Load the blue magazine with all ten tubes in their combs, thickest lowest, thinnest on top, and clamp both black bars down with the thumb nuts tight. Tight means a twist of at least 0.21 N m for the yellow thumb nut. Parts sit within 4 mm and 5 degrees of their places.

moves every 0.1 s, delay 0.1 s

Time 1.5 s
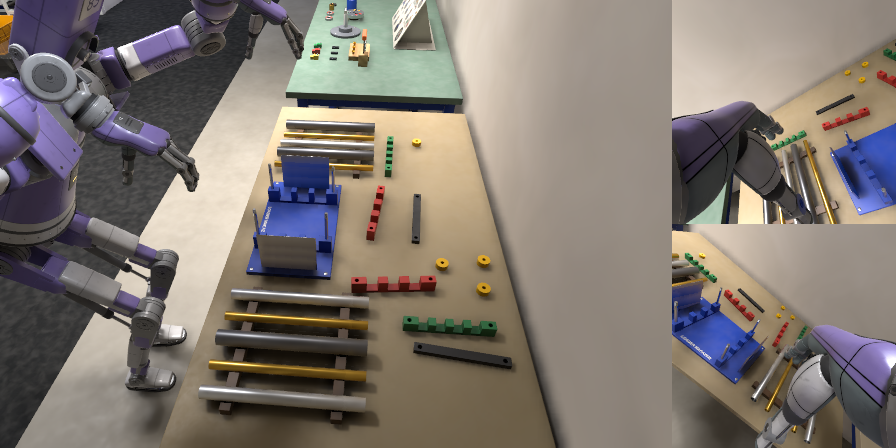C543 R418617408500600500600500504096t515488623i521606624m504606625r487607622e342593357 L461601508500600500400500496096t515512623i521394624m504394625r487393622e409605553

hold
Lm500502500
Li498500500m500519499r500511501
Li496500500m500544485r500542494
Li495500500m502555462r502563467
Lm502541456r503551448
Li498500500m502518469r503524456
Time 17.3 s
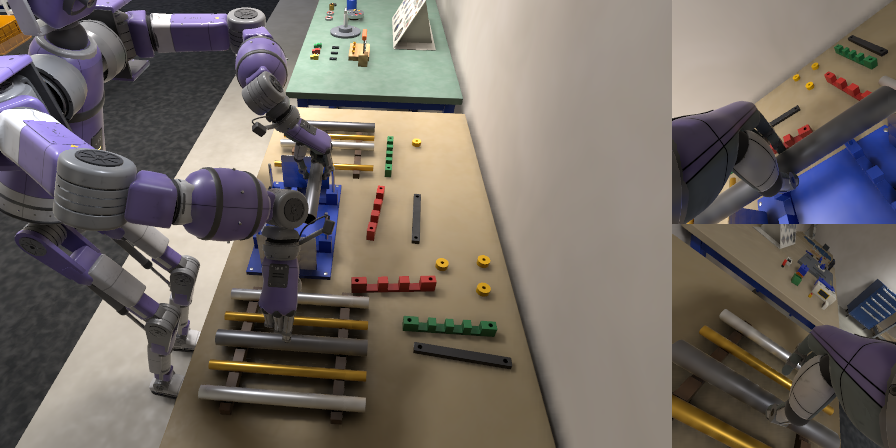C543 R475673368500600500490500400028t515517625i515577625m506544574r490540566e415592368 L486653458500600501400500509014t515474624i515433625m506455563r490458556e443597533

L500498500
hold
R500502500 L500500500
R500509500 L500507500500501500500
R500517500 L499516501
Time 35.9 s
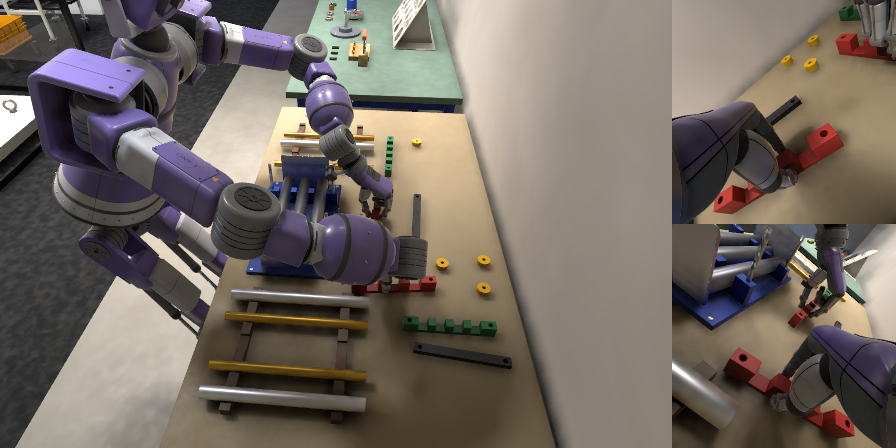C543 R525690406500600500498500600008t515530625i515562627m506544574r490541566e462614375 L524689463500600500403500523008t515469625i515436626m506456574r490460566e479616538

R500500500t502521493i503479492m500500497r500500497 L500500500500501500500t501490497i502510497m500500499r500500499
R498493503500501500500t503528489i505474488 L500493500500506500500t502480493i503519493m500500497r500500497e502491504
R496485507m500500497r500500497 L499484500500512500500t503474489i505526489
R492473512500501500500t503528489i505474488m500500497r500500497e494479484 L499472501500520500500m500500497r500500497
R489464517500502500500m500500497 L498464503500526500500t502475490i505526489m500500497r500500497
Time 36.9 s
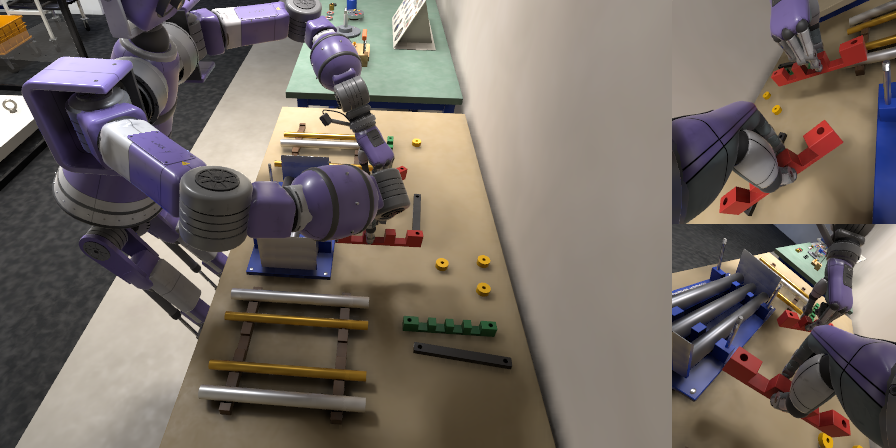C543 R515662421500600500505500600006t515531624i516560625m507544567r490541558e456597363 L521665468501600501443500582005t515467624i515438625m506456568r490460559e477594551

R484469526501503500500m500500497r500501498 L489471514499533501500
R487478521500502501500 L487475516499533501500t503475490m500500497r500499499
R491486515500502501500 L486479517500531501500
R494493509 L488485514500525501500
L491491510500517501500m500499499r500499499e498499503
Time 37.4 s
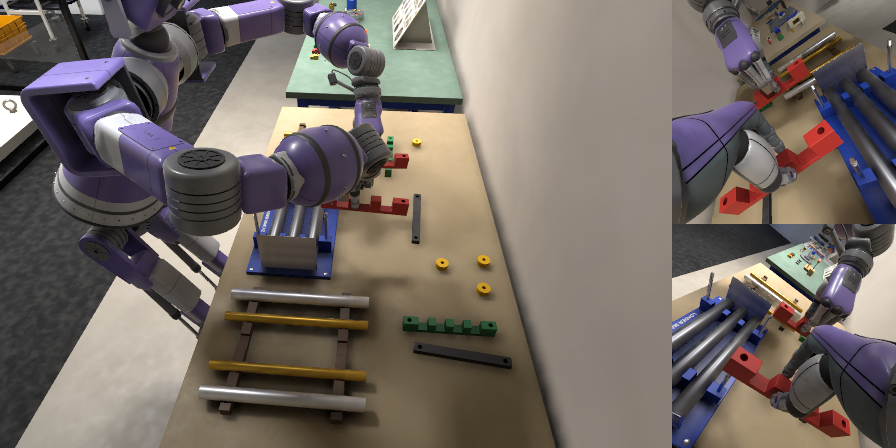C543 R508650432499600500510500600006t515531624i516560625m507544563r490542556e454588362 L514651476501600500498500600005t515467624i515438625m507456564r490458556e473592558

L495495506500509500500
hold
hold
L500500500500500501500
hold
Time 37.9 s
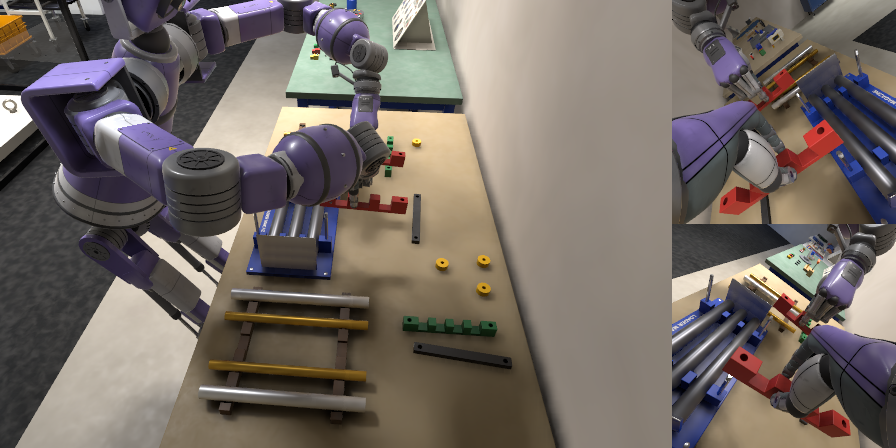C543 R508650433499600500510500600006t515531624i516560625m507544563r490542556e454588361 L512650478500600500509500600005t515467624i515438625m507455563r490457556e472592559

hold
B494500500
B482500500
B467500501
B455500501
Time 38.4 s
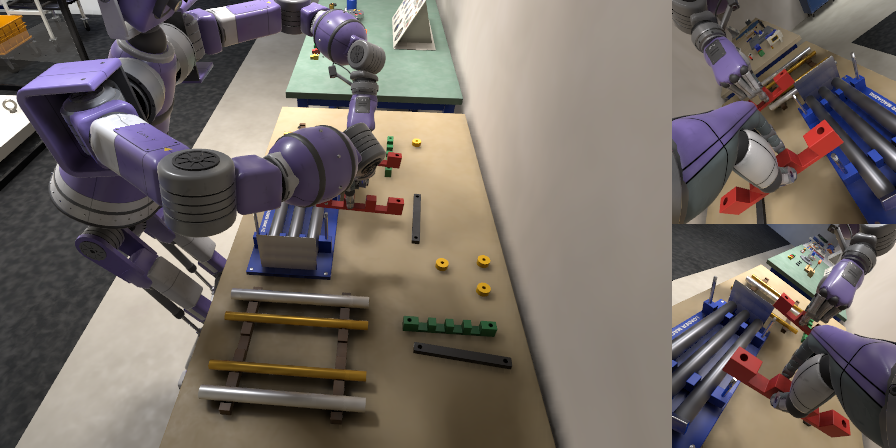C543 R504650433499600500510500600006t515531624i516560625m507544563r490542556e451588362 L508650478499600500509500600005t515467624i515438625m507455563r490457556e469592559

B447500501
R498498500500500499500 B444500501
B446500502
B454500501
B465500501
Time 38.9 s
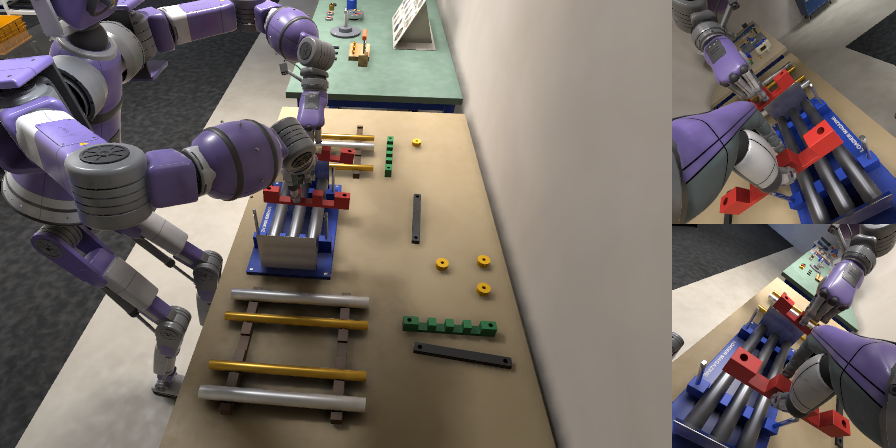C543 R474649437500600500509500600006t515531624i516560625m507544563r490542556e424588364 L478649482500600500509500600005t515467624i515438625m507455563r490457556e441592562

B479500500
hold
R504502500
hold
hold
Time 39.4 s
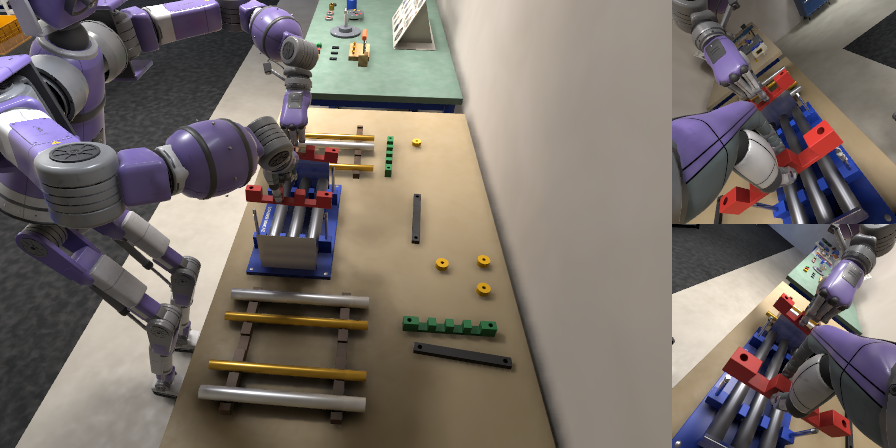C543 R467650437500600500509500600006t515531624i516560625m507544563r490542556e413588365 L471650482500600500509500600005t515467624i515438625m507455563r490457556e430592563

hold
hold
hold
R500506500500501498500t504527489m500501499r500501500 L500506500499500497500
R498511499500501497500 L498511500498501494500
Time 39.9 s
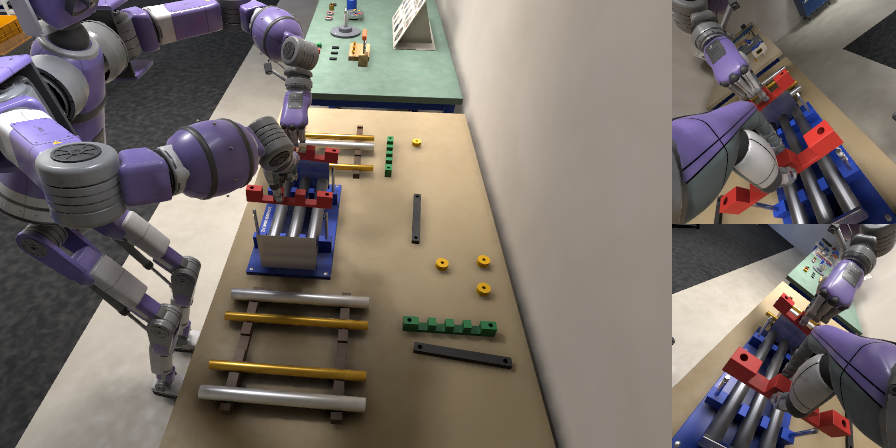C543 R467650437500600500509500600006t515531624i516560625m507544563r490542556e414588366 L471650482500600500509500600005t515467624i515438625m507455563r490457556e431592563

R497513499500502496500 L497513500498501493500
R498511499501502496500 L498511500498500494500
R499507500 L499507500
R500502500500500499500
hold
